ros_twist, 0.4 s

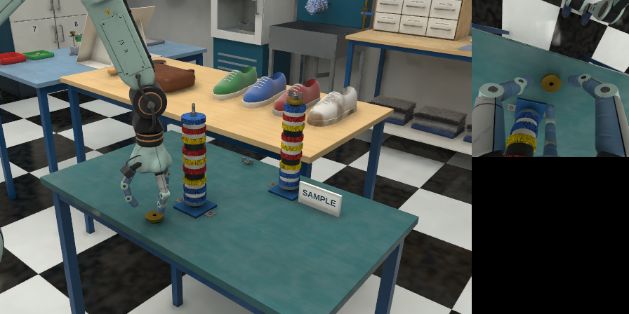R 371 -161 60, 0 1 -100, 23 97 1, 64, tips 0 -40 147, 35 20 147, -35 20 147. Base. Camera -248 -930 612, 70 58 -41, 65 -76 2

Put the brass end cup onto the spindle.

twist: {linear: {x: 0.015, y: 0.016, z: -0.024}, angular: {x: -0.04, y: -0.01, z: 0.06}}
gripper: {position: 0.064}
thumb: {thumb_x: 0.000, thumb_y: 0.000, thumb_z: 0.000}
index: {index_x: 0.000, index_y: 0.000, index_z: 0.000}
middle: {middle_x: 0.000, middle_y: 0.000, middle_z: 0.000}
cmd_vel: {linear: {x: 0.000, y: 0.000}, angular: {z: 0.000}}
